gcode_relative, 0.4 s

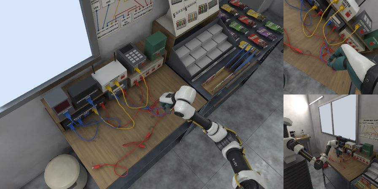R 464 -424 966, -20 3 -98, 97 -15 -20, 0, tips 16 41 125, 17 52 126, 6 45 63, -10 43 56, -22 42 51. Base. Camera 327 85 1967, 26 -44 -86, -82 -57 5

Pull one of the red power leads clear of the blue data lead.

G91 G1 X-7.4 Y-0.9 Z6.2 A1.5 B2.6 C1.9 S0.0
